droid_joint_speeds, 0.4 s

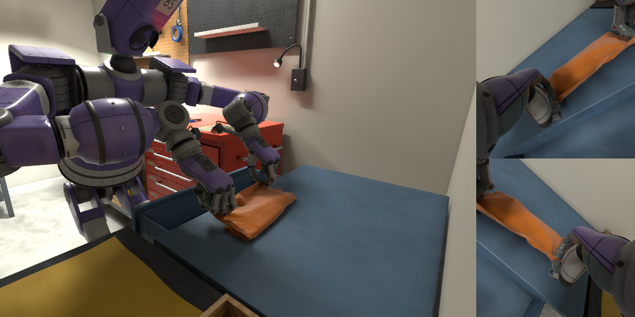R joints 105 35 -84 117 43 -81 72, 512 -34 881, 0 0 -100, 98 19 0, 0, tips 18 38 106, 20 52 108, 7 45 63, -11 44 55. L joints 100 59 -80 129 42 -79 73, 485 173 881, 0 0 -100, -100 -1 0, 0, tips 18 -38 106, 20 -51 107, 7 -45 62, -10 -43 55. Torso joints 374. Base. Camera 865 -380 1156, -62 73 -28, 76 65 1

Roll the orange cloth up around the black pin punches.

[-0.07, 0.01, -0.04, 0.05, -0.10, 0.01, 0.06, 1.00, 0.000, 0.000, 0.000, 0.000, 0.000, 0.000, 0.000, 0.000, 0.000, 0.000, 0.000, 0.000, -0.06, 0.01, -0.07, 0.04, -0.12, 0.03, 0.07, 1.00, 0.000, 0.000, 0.000, 0.000, 0.000, 0.000, 0.000, 0.000, 0.000, 0.000, 0.000, 0.000, -0.003, 0.000, 0.000, 0.000]
